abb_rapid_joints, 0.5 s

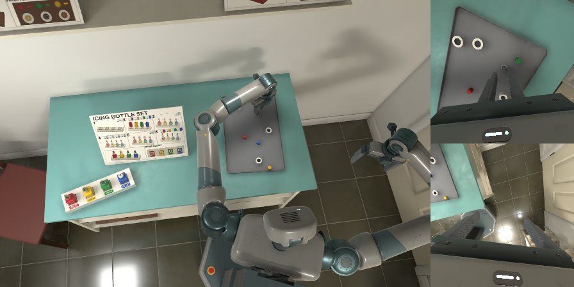R joints 115 58 -86 116 -66 107 -118, 481 -321 319, 0 0 -100, 0 -100 0, 128. L joints 80 24 -76 70 -102 97 -85, 734 176 69, -2 0 -100, 78 -63 -1, 29. Torso joints 647. Base. Camera -121 212 1659, 36 8 -93, 27 -96 2
T_ROB_R: MoveAbsJ [115.0,58.2,-85.6,116.0,-66.3,106.7,-118.1], vmax, fine, tool0;
T_ROB_R: g_MoveTo 128.0;
T_ROB_L: MoveAbsJ [80.2,24.2,-75.9,69.9,-101.6,96.8,-84.8], vmax, fine, tool0;
T_ROB_L: g_MoveTo 29.2;
Set_torso [646.7];
Set_base [0.0,0.0,0.0];

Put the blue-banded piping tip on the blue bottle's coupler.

T_ROB_L: MoveAbsJ [79.9,23.5,-76.3,68.4,-102.5,95.5,-85.6], vmax, fine, tool0;
Set_base [-0.2,0.1,0.0];
